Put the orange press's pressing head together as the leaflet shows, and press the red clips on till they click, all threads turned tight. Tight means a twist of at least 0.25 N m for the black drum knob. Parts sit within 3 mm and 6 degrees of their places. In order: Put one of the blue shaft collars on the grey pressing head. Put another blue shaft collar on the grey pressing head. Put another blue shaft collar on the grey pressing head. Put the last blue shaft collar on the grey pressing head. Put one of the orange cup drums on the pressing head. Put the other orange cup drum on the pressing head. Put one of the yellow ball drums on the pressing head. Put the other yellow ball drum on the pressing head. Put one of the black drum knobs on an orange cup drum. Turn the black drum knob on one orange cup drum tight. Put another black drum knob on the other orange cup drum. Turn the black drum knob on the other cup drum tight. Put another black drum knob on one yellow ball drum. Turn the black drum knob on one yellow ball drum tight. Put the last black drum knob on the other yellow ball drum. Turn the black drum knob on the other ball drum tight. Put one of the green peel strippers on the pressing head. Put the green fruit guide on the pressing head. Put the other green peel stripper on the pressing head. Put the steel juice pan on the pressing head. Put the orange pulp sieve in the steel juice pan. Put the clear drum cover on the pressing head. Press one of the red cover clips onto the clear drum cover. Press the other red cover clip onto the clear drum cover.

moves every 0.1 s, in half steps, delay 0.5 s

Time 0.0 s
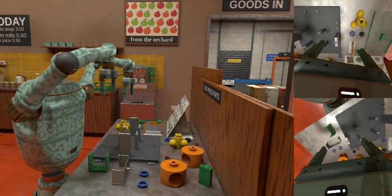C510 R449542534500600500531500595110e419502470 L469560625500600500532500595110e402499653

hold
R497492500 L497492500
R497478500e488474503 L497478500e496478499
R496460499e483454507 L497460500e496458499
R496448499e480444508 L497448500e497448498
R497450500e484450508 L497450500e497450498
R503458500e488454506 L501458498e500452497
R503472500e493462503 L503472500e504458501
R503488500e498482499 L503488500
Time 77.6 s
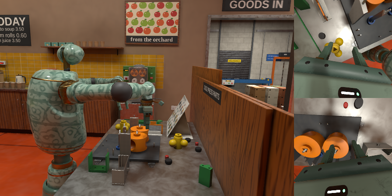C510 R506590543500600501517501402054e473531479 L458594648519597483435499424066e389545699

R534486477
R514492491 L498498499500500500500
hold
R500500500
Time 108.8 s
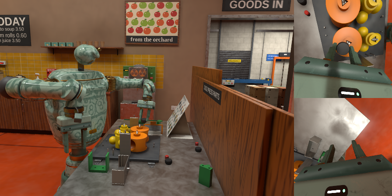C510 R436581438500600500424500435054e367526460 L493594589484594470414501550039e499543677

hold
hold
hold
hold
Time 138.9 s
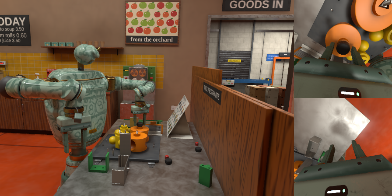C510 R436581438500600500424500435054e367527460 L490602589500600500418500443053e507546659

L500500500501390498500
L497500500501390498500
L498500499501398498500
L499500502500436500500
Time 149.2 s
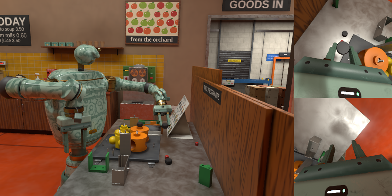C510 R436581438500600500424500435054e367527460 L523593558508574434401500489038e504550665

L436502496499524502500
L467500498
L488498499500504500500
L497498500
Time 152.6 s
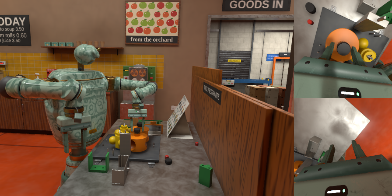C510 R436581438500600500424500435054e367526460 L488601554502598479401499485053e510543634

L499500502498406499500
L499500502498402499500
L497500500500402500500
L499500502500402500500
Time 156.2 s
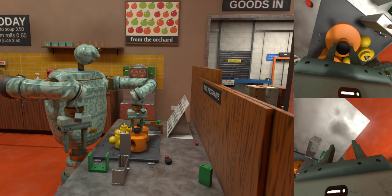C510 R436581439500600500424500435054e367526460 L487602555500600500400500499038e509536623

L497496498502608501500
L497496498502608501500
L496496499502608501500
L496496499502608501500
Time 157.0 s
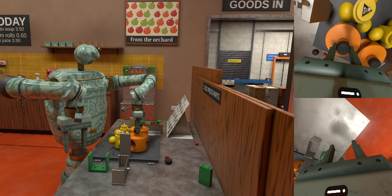C510 R436581438500600500424500435054e367526460 L487602555500600499499501600038e508528621

L499496502503564500500
L499494502501524498500
L499494502501504498500
hold
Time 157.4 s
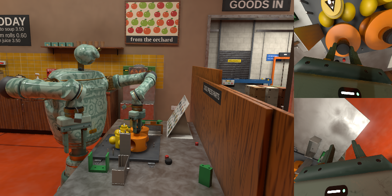C510 R436581438500600500424500435054e367526460 L487602554500600499570501571038e507525621

L499494502501492498515
L499496502501456498500
L498496503501414498500
L499500502500394500500
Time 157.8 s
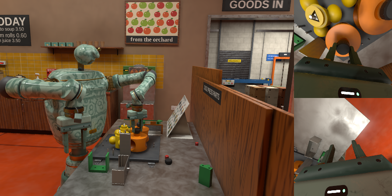C510 R436581438500600500424500435054e367527460 L487602554500600499587501549038e507523620

L500500500500390500500
L500500500500388500500
L499500502498388499500e505524506
L499500502498388499500
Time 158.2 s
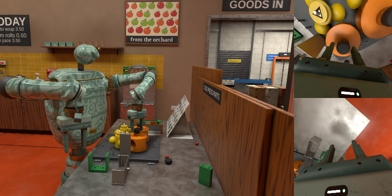C510 R436581438501600500424500435054e367526460 L487601554500600500568500573053e507524620

L499500502500390500500
L499500502500390500500
L499500502498390499500
L499500502500388497500
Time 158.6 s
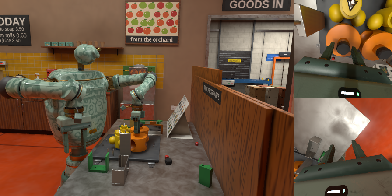C510 R436581438500600500424500435054e367527460 L487601554500600500494500600053e508528621

L499500502500388500500
L498498499500390500500
L498500499500390500500
L499500502500390497500
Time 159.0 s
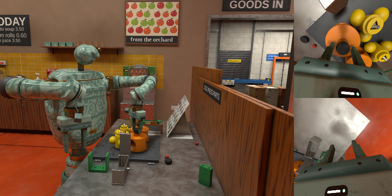C510 R436581438500600500424500435054e367527460 L487601554500600500424500565053e509532622

L499500502500390497500
L499500502498390499500
L499500502500388500500
L499500502500388500500e499532502
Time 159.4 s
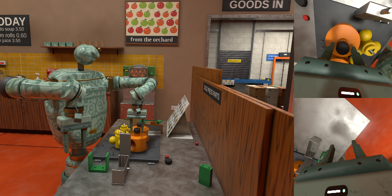C510 R436581438500600500424500435054e367527460 L487601554500600500401500490053e509537623

L498500499501390498500
L497500500501390498500
L497498500498390499500
L499498502498390499500
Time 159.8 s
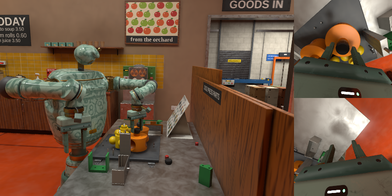C510 R436581438500600500424500435054e367527460 L487601555500600500439500421053e509542623

L499500502501390498500
L500500500501390498500
L498500499498390499500
L499500502498390499500
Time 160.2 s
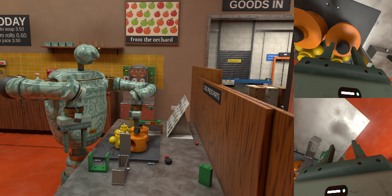C510 R436581438500600500424500435054e367527460 L487601554500600500515500401053e509548623

L499500502500398500500
L499500502500434500500
L498500499501474498500
hold
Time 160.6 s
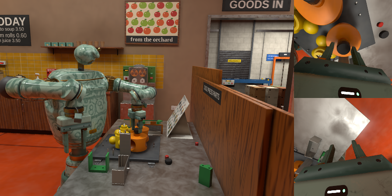C510 R436581438500600500424500435054e367527460 L487601554500600500582500443053e508554623

hold
L499498502499546502460
L499498502499592502460
L495498504500612503461
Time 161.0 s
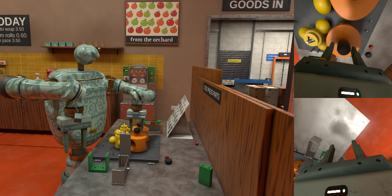C510 R436581438500600500424500435054e367527460 L487601555500600500599500489053e507558623

L496498502502612501500
L498498503502612501500e504476501
L498498503502614501500
L499498502502612501500
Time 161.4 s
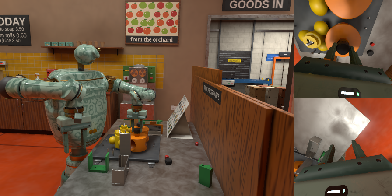C510 R436581438500600500424500435054e367527460 L487601554500600499591499459039e508556623

L499498502502612501500
L499498502502610501500
L500498500502610501500
L500498500503612500500
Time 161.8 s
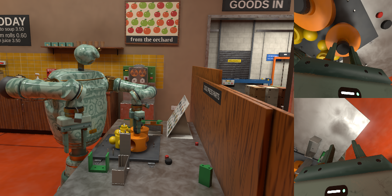C510 R436581438500600500424500435054e367527460 L487601554501600499533499406039e509550624

L500498500503612500500
L498498499503612500500
L498498499501612498500
L498498499500612500500
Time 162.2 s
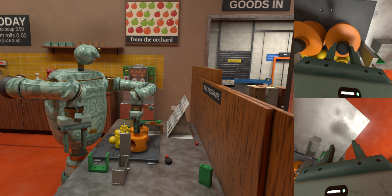C510 R436581438500600500424500435054e367527460 L487602555500600499454499411039e509544624

L498498499500610500500
L498496499500610500500
L498496499500612500500
L497496498500612500500
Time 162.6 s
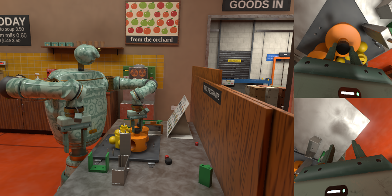C510 R436581439500600500424500435054e367527460 L487602555500600500404500472039e509538623

L497496498500612500500
L497496498500612500500
L497496498502612501500
L496496499502612501500
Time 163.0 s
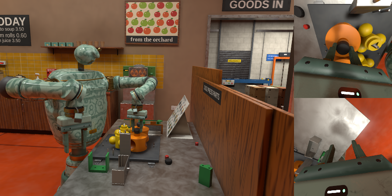C510 R436581438500600500424500435054e367527460 L487602555500600500413500550039e509533623

L496496499502612501500
L497496500502612501500
L497496500502612501500
L497496500503610500500
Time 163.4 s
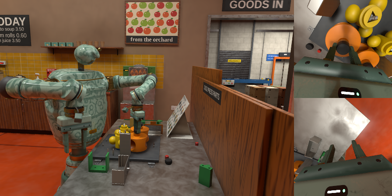C510 R436581438500600500424500435054e367527460 L487602555500600500477500597039e508529622

L497496500503604500500
L499496502501566498500
L499496502501526498500
hold
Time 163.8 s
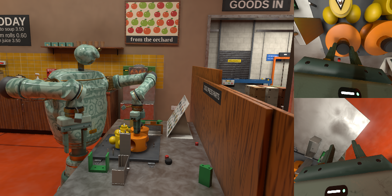C510 R436581438500600500424500435054e367527460 L487602554500600499555501584039e508525621

hold
hold
hold
L498494503
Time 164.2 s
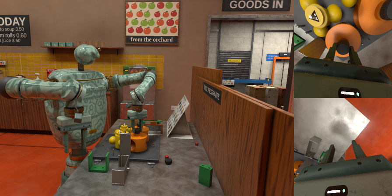C510 R436581438500600500424500435054e367527460 L487602554500600499588501547039e507523620

L498492503
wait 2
L498492503501454498514
L498492503501410498500
L498494503501390498500
L499500502500388500500
L500500500500388500500
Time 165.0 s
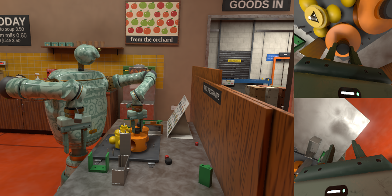C510 R436581438500600500424500435054e367527460 L487602554500600499588501547039e507523620

L502500501500388500500
L499500502498390499500
L499500502498388499500
L499500502498388499500
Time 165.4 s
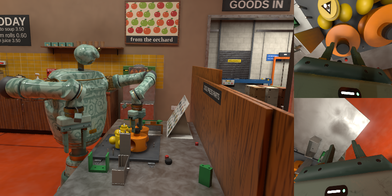C510 R436581439501600500424500435054e367527460 L486601555500600500545500589053e508525621

L500500500500388500500
L497500500500390500500e503528502
L498500499500390497500
L499500502500390497500
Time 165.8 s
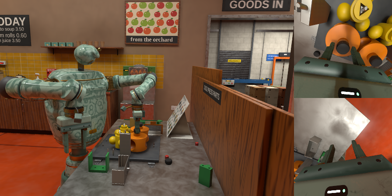C510 R436581438500600500424500435054e367527460 L487601555500600500466500594053e508529622

L499500502500388500500
L499500502500388500500
L499500502498388499500
L499498502498390499500
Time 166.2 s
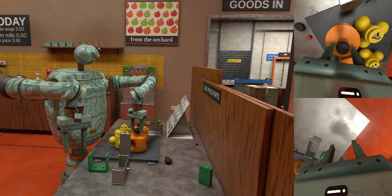C510 R436581438500600500424500435054e367527460 L487601555500600500408500540053e509534622

L499498502500390500500
L498500499501390498500
L498500499501390498500
L497500500498388499500
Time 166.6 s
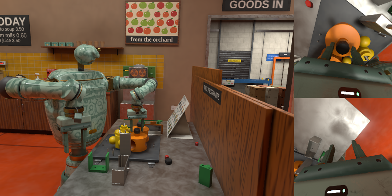C510 R436581438500600500424500435054e367527460 L487601555500600500408500461053e509539623

L499500502498388499500
L499500502500390500500
L499500502501390498500
L499500502501390498500
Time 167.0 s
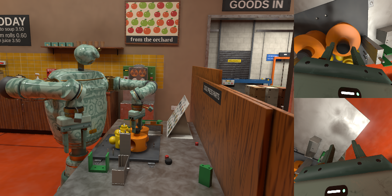C510 R436581438500600500424500435054e367527460 L487601555500600500465500407053e509544623

L497500500500388500500
L498500499500388500500
L500500500501398498500e492534497
L499498502500434497500
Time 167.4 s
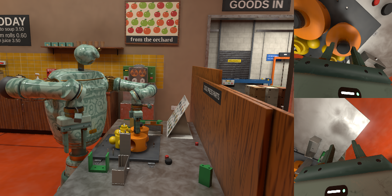C510 R436581438500600500424500435054e367527460 L487601555500600500543500410053e509550624

hold
hold
L500500500
L500500500500508500460
